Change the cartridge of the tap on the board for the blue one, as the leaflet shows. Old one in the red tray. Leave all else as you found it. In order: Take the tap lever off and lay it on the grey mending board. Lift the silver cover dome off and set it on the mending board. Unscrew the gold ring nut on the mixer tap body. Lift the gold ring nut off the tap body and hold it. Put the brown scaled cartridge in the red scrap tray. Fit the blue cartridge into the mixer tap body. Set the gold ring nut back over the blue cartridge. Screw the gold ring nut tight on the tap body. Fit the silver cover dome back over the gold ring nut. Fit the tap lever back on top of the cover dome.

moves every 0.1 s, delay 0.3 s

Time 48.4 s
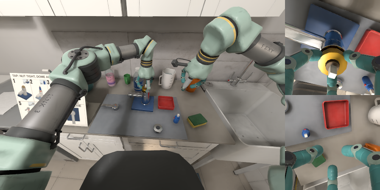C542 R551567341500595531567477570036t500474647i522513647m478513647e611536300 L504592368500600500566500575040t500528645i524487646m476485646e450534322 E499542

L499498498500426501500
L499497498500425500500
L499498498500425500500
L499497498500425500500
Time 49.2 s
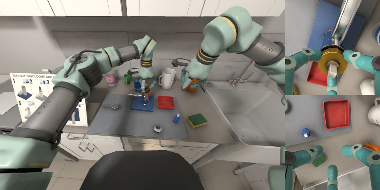C542 R551566341500595531567477570036t500474647i522513647m478513647e611536300 L504592368500600500426500567040t500528645i524487646m476485646e449538322 E499542

L499498498500426500500
L499497498500425500500
L499497498500429500500
L498498498500437500500
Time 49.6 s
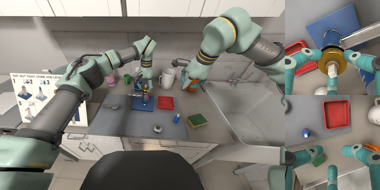C542 R551567341500595531567477570036t500474647i522513647m478513647e611537300 L504592368500600500400500496040t500528645i524487646m476485646e449542323 E499542

L498497498500452500500t500470484i463520474m535524475
L498496498500470500500
L499495499
hold
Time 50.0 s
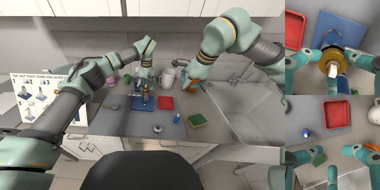C542 R551567341500595531567477570036t500474647i522513647m478513647e611537300 L504592368500600500430500429040t500528645i524486646m476485646e450544323 E499542

hold
hold
hold
L498490498
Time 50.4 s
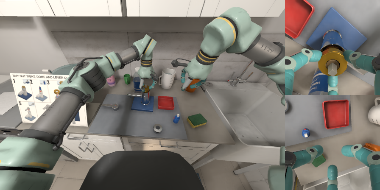C542 R551567341500595531567477570036t500474647i522513647m478513647e611537300 L504591368500600500451500413040t500528645i523486646m475486646e450544323 E499542

L498482498
L498471498
L498466497
L491465495503502499500i465521475m536523474
R498499499 L483469493506506499500
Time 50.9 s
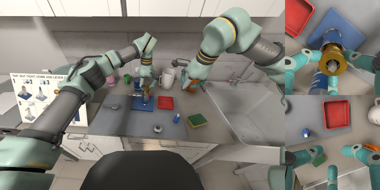C542 R551567341500595531567477570036t500474647i522513647m478513647e611537300 L503588368500600500451500413040t500528645i523486646m475486646e450543323 E499542

R491500502501500501500 L470480490510510498500e455499501
R482501506 L459492487513514498500e439510500
R467503513501500502500 L451502485515517498500e430520498
R454505519501500503500 L447506483516518499500
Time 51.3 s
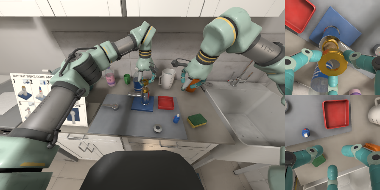C542 R550567341500595531567477570036t500474647i522513647m478513647e611537300 L501578367501600503448503415040t500528645i523486646m475486646e448537322 E499542

R444507524501500504500 L445508482515519501500
R439508526501499505500 L444509481514520502500
R436509527502499505500 L441510481512521505500
R435509527502499506500 L438510480510522506500
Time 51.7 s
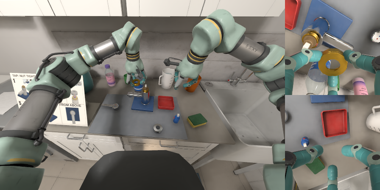C542 R541568346498595532568478570036t500474647i522513647m478513647e606537304 L487578364504598518435517426040t500528645i523486646m475486646e428540322 E499542

R436509527502499506500e447514526 L436510480508522508500
R440508525502499505500e447515523 L434511480506522510500i465522476
R451506520502499504500 L436511480503522511500
R463505515502499503500 L439510481502521512500
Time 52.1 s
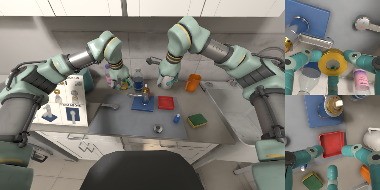C542 R523571354492594533568481570036t500474647i522513647m478513647e592539314 L470582359506595530420522445040t500528645i523486646m475486646e407545316 E499542

R479502509 L450508484500517510500
R490501504 L463505488500513508500
R498499501501500501500 L478503492
L490500495500504503500
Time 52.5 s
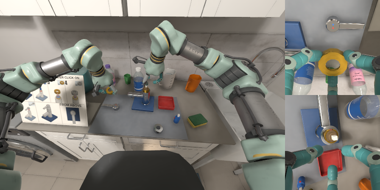C542 R508573361489593534568483571036t500474647i522513647m478513647e578543320 L451585354503594534407515466040t500528645i523486646m475486646e390546306 E499542

L497499498
hold
hold
hold
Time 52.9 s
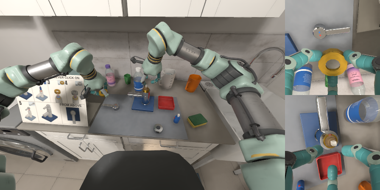C542 R506574362488593535569483571036t500474647i522513647m478513647e576544321 L443587352501594533404510474040t500528645i523486646m475486646e382546300 E499542

hold
R502498498 L502498499
R503498498 L503498499
hold
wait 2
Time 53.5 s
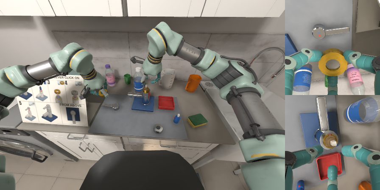C542 R506574362488593535569483571036t500474647i522513647m478513647e576544321 L443587352500594533404509474040t500528645i523486646m475486646e382546300 E499542

L501498499
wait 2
R499503502495500498500
R498508506489500496500
R496513511483500494500
R495517514480500492500
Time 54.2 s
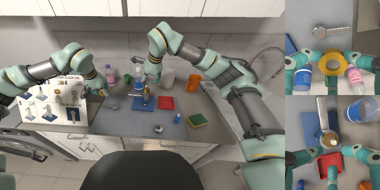C542 R507573362488593535569483571036t500474647i522513647m478513647e576543321 L443587352500594533404509474040t500528645i523486646m475486646e382546300 E499542

R495519515478500492500
R495521513479500492500
R497522510484500494500
R499523505489500496500t500505500i496497500m504498500
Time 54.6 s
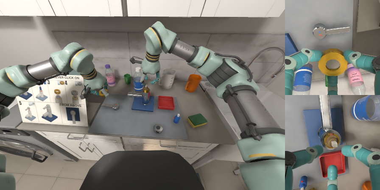C542 R506577365492597522568489573036t500474647i522513647m478513647e570541322 L443587352500594533404509474040t500528645i523486646m475486646e382546301 E499542

R500522502t500506500i495497500m505497500
R501520500t500506500 Lt500469483i466522476
R501514499t500506500i495497500m505497500
R501508499t500506500i495497500m505497500
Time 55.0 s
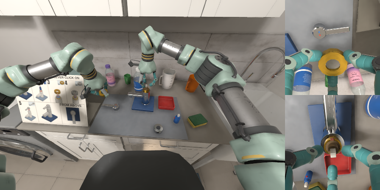C542 R505584368500600502567499574034t500475647i522513647m478513647e559540323 L443587352500594533404509474040t500528645i523486646m475486646e383546300 E499542

Rt500506500i495497500m505497500
Rt500501500i499499500m503498500
Rt500509495i489494494m510494494
Rt500516491i480488487m520488487
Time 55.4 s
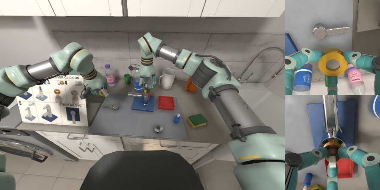C542 R504589368500600500567500574020t500483647i516509647m484509647e558543324 L443587352500594533404509474040t500528645i524487646m475486646e382546300 E499542

Rt500522487i473484480m527485480
Rm526485482
Ri474485482
hold
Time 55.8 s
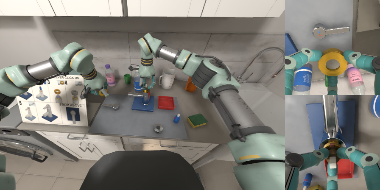C542 R504590368500600500567500574016t500485646i514508647m486508647e558543324 L443587352500594533404509474040t500528645i524487646m475486646e382546300 E499542

R502497499
R501490499
R501481499
R501470498e494484497
R502462498
R502458498501500500500
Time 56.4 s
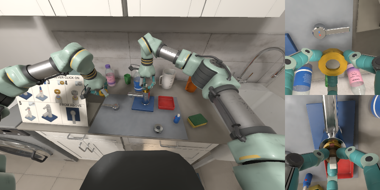C542 R504589368500600500567500574015t500486646i514508646m486508646e558543324 L443587352500594533404509474040t500528645i524487646m475486646e383546300 E499542

R504457498503501501500
R511456496508500502500
R520457495514500503500
R533465492519500504500
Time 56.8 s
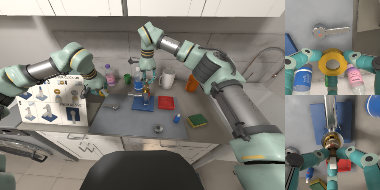C542 R505578368500600500567500574015t500486646i514508646m486508646e557537323 L443587352500594533404509474040t500528645i524487646m475486646e382546300 E499542

R545476491522500505500e566509490
R558487489521500505500
R568496489517500504500
R571507489508500501500
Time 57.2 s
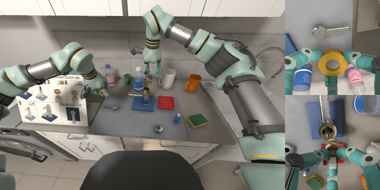C542 R510566367498599514568491573015t500486646i514508646m486508646e565530321 L443587352500594533404509474040t500528645i524487646m475486646e383546300 E499542

R567520490499500499500
R552539492492500497500
R536556495489500497500e522535494
R521567497489500497500
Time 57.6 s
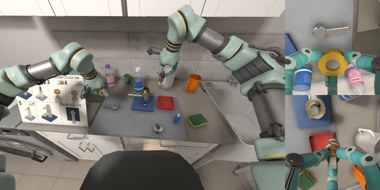C542 R529566365494595531568482571015t500486646i514508646m486508646e587535315 L443587352500594533404509474040t500528645i524487646m475486646e382546301 E499542

R512570498490501497500
R507559499492501497500
R505545498494501498500
R503527498
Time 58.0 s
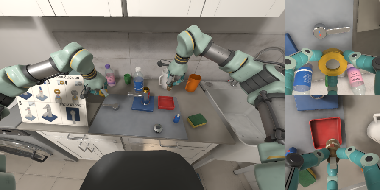C542 R541582363497598521568487573015t500486646i514508646m486508646e597543312 L443587352500594533404509474040t500528645i524487646m475486646e382546301 E499542

hold
hold
Li466521477m535524474
hold
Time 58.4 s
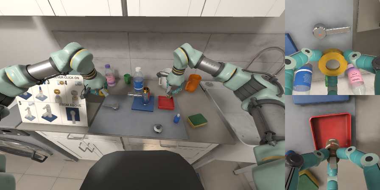C542 R542596363499599514568491573015t500486646i514508646m486508646e598552312 L443587352500594533404509474040t500528645i524487646m475486646e382546300 E499542

hold
hold
Rt500520489i474486482m526486482
R500498499
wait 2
R499506499
R498515500
R498527500
R498534501
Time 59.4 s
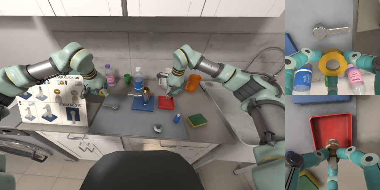C542 R542597363499599514568491573015t500486646i514508646m486508646e598553312 L443587352500594533404509474040t500528645i524487646m475486646e382546300 E499542

R499534500
R499530500e495524501
R499523499
R499516499t500515492i479489487m521489487
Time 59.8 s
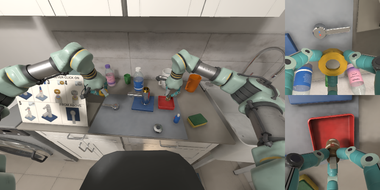C542 R542603364499599514568491573015t500486646i514508646m486508646e597557312 L443587352500594533404509474040t500528645i524487646m475486646e382546301 E499542

R500509499t500505498i493496497m507496497
R500504499t500499500i501500500m499500500
Rt500498500i502501500m498501500
Rt500497499i502501499m498501499
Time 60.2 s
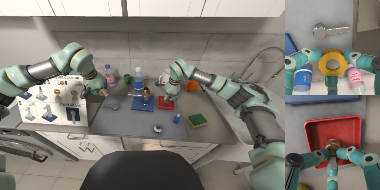C542 R541612364499599514568491573015t500486646i514508646m486508646e597563312 L443587352500594533404509474040t500528645i524487646m475486646e382546300 E499542

Rt500496499i503502499m497502499
Rt500489500i509506500m491505500
hold
Rt500493501
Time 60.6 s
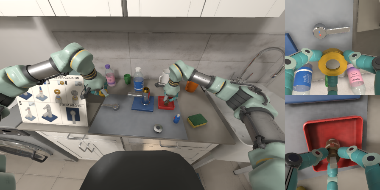C542 R541614364499599514568491573021t500483646i516509647m484509646e597564312 L443587352500594533404509474040t500528645i524487646m475486646e382546300 E499542

Ri502501500
hold
Li466521479
hold
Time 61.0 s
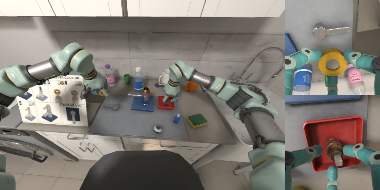C542 R541614364499599514568491573040t500472646i525515647m476514646e597564312 L443587352500594533404509474040t500528645i524487646m475486646e382546300 E499542

hold
R500489498
R500480497
R501468494501499500500
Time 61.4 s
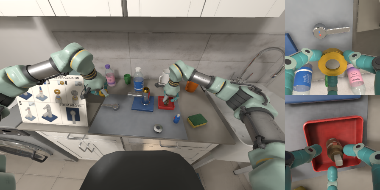C542 R541614364499599514568491573042t500471647i525515646m475514647e597564312 L443587352500594533404509474040t500528645i524486646m475486646e382546300 E499542

R503463489502499500500t500503500i498498500m502499500
R506466473507498500500t500506498i493496498m507496498
R510474455511497499500t500502500i498499500m502499500
R514483439513495499500t500507498i492496497m508496497e539502473
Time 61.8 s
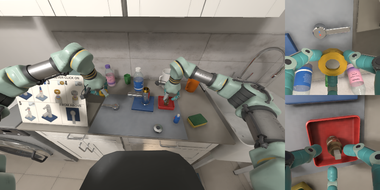C542 R541608363499599514568490573042t500471647i525515646m475514647e597561312 L443587352500594533404509474040t500528645i524486646m475486646e382546300 E499542

R517488429512495499500t500498501i502501501m498501501
R518492426508494499500i502501501m498501501
R517494429505495498500t500496501
R514495440501495498500
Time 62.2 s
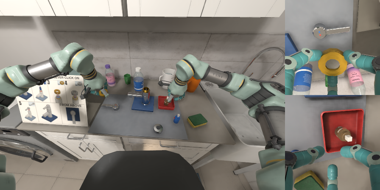C542 R544600351499597525565482574028t500478646i519511645m481511645e605557307 L443587352500594533404509474040t500528645i524486646m475486646e382546300 E499542

R510496455
R506497472
R503498485499499499500
hold
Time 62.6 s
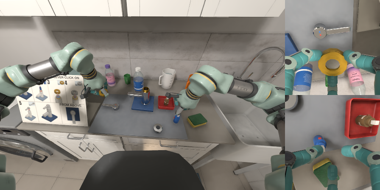C542 R549598331499595531561476576035t500474647i522513646m478513646e615557299 L443586352500594533404509474040t500528645i524486646m475486646e382546301 E499542

hold
hold
hold
R500504502495500500500
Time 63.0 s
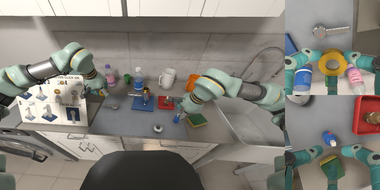C542 R550598326499595530560476577035t500474647i522513646m478513646e618556296 L443587352500594533404509474040t500528645i524486646m475486646e382546301 E499542

R500509506490500500500
R500516510484501500500
R499519513481501500500
R499522513481501500500
R499524511482501500500
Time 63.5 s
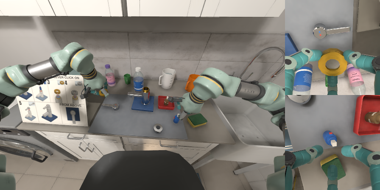C542 R550599326500596526559479578035t500474647i522513646m478513646e617556297 L443587352500594533404509474040t500528645i524486646m475486646e382546301 E499542

R500524508487500499500
R500523504t500504500i497498500m503498500
R500521501497500500500t500505500i496498500m504498500
R500519500t500505500i496498500m504498500
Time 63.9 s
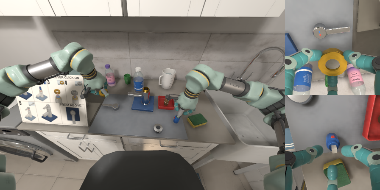C542 R550606330500600507560495580035t500474647i522513646m478513646e614559300 L443587352500594533404509474040t500528645i524486646m475486646e382546301 E499542

R500513499t500505500i496498500m504498500
Rt500505500i496498500m504497500
Rt500505500i496497500m504497500
Rt500505500i496497500m504497500
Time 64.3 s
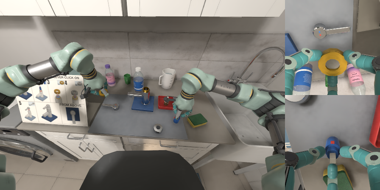C542 R550613331500600500560500580027t500478647i519511646m481511646e613562300 L443587352500594533404509474040t500528645i524486646m475486646e382546301 E499542

Rt500501500i499499500m501500500
Rt500508495i490494494m511494494
Rt500516491i480489487m520489487
Rt500521488i474485482m526485482
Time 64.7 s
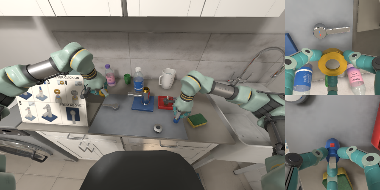C542 R550615331500600500560500580019t500483647i515509647m485509647e613564300 L443587352500594533404509474040t500528645i524486646m475486646e382546301 E499542

Ri475486483
Rt500519489
R500497499m524486483
R500490499e498498502
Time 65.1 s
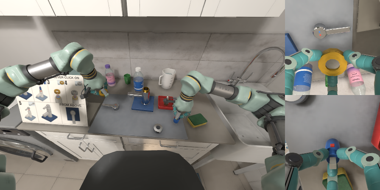C542 R550615331500600500560500580015t500485646i514508646m486508646e613564300 L443587352500594533404509474040t500528645i524486646m475486646e382546301 E499542

R500481499e497494503
R499469499501500500500
R498459500502500500500
R496447501504500501500
R495438502506500501500
R493430504509500502500
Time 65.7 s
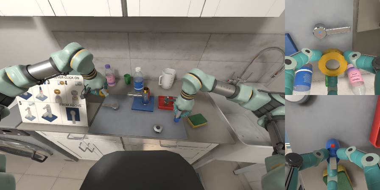C542 R550611331500600500560500580015t500485646i514508646m486508646e613563300 L443587352500594533404509474040t500528645i524486646m475486646e382546301 E499542

R491427504510500502500
R488426507512501502500e490459505
R483429511512501503500
R472440520513501503500
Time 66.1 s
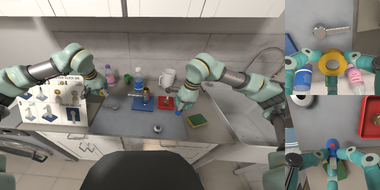C542 R549595332499600506560496580015t500485646i514508646m486508646e612552302 L443587352500594533404509474040t500528645i524486646m475486646e382546301 E499542

R461454528513500503500
R451471537511500502500
R445485542
R442493545501501500500
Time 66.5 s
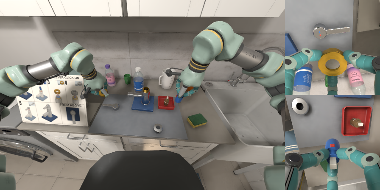C542 R544573336496598518561488578015t500485646i514508646m486508646e608540304 L443587352500594533404509474040t500528645i524486646m475486646e382546301 E499542

R441497546495501499500e430492531
R442500545489501498500
R444503544484500497500
R451511539483500496500 Li466521477m535525474
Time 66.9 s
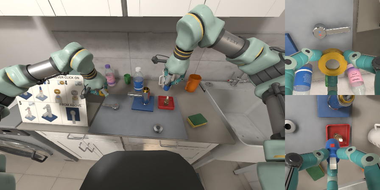C542 R529566348495596526562482577015t500485646i514508646m486508646e594534312 L443587352500594533404509474040t500528645i524486646m475486646e382546301 E499542

R458520533483500496500
R471526523487500497500
R483527514
R494520506
